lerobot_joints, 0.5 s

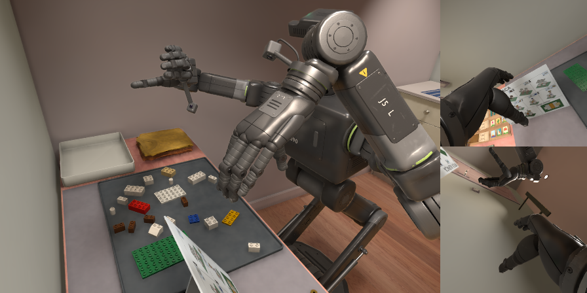R joints 107 45 -75 108 18 -13 10, 577 -32 485, 95 30 6, -30 86 41, 96, tips 15 -12 123, 21 106 124, 4 106 125, -13 107 122, -28 104 102. L joints 110 42 -51 90 71 -111 38, 525 258 397, 0 0 -100, -100 0 0, 96, tips 15 12 123, 21 -106 124, 4 -106 125, -13 -107 122, -28 -104 102. Torso joints 206. Base. Camera 782 545 656, -48 -73 -48, -84 54 2
{"right_j1.pos": 107.1, "right_j2.pos": 44.9, "right_j3.pos": -74.9, "right_j4.pos": 107.8, "right_j5.pos": 17.5, "right_j6.pos": -12.8, "right_j7.pos": 10.1, "right_grip.pos": 100, "right_thumb_x.pos": 15.0, "right_thumb_y.pos": -12.1, "right_thumb_z.pos": 123.1, "right_index_x.pos": 21.1, "right_index_y.pos": 105.7, "right_index_z.pos": 124.2, "right_middle_x.pos": 4.0, "right_middle_y.pos": 106.4, "right_middle_z.pos": 125.3, "right_ring_x.pos": -12.5, "right_ring_y.pos": 106.7, "right_ring_z.pos": 121.6, "right_little_x.pos": -28.2, "right_little_y.pos": 104.4, "right_little_z.pos": 102.2, "left_j1.pos": 110.4, "left_j2.pos": 42.4, "left_j3.pos": -51.0, "left_j4.pos": 89.8, "left_j5.pos": 71.1, "left_j6.pos": -110.9, "left_j7.pos": 37.7, "left_grip.pos": 100, "left_thumb_x.pos": 15.0, "left_thumb_y.pos": 12.0, "left_thumb_z.pos": 123.1, "left_index_x.pos": 21.1, "left_index_y.pos": -105.7, "left_index_z.pos": 124.2, "left_middle_x.pos": 4.0, "left_middle_y.pos": -106.2, "left_middle_z.pos": 125.3, "left_ring_x.pos": -12.5, "left_ring_y.pos": -106.9, "left_ring_z.pos": 121.5, "left_little_x.pos": -28.1, "left_little_y.pos": -104.4, "left_little_z.pos": 102.2, "t1.pos": 205.9, "forward.pos": 0.0, "left.pos": 0.0, "turn_left.pos": 0.0}

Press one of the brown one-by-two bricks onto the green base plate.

{"right_j1.pos": 110.4, "right_j2.pos": 46.4, "right_j3.pos": -77.6, "right_j4.pos": 115.0, "right_j5.pos": 37.8, "right_j6.pos": -47.8, "right_j7.pos": 37.9, "right_grip.pos": 100, "right_thumb_x.pos": 14.9, "right_thumb_y.pos": -12.0, "right_thumb_z.pos": 123.1, "right_index_x.pos": 21.1, "right_index_y.pos": 105.6, "right_index_z.pos": 124.3, "right_middle_x.pos": 3.9, "right_middle_y.pos": 106.3, "right_middle_z.pos": 125.3, "right_ring_x.pos": -12.6, "right_ring_y.pos": 106.7, "right_ring_z.pos": 121.6, "right_little_x.pos": -28.2, "right_little_y.pos": 104.3, "right_little_z.pos": 102.2, "left_j1.pos": 110.6, "left_j2.pos": 42.3, "left_j3.pos": -51.0, "left_j4.pos": 89.7, "left_j5.pos": 71.1, "left_j6.pos": -111.0, "left_j7.pos": 37.7, "left_grip.pos": 100, "left_thumb_x.pos": 15.0, "left_thumb_y.pos": 12.0, "left_thumb_z.pos": 123.1, "left_index_x.pos": 21.1, "left_index_y.pos": -105.7, "left_index_z.pos": 124.2, "left_middle_x.pos": 4.0, "left_middle_y.pos": -106.2, "left_middle_z.pos": 125.3, "left_ring_x.pos": -12.5, "left_ring_y.pos": -106.9, "left_ring_z.pos": 121.5, "left_little_x.pos": -28.1, "left_little_y.pos": -104.4, "left_little_z.pos": 102.2, "t1.pos": 205.1, "forward.pos": -0.1, "left.pos": -0.1, "turn_left.pos": 0.0}
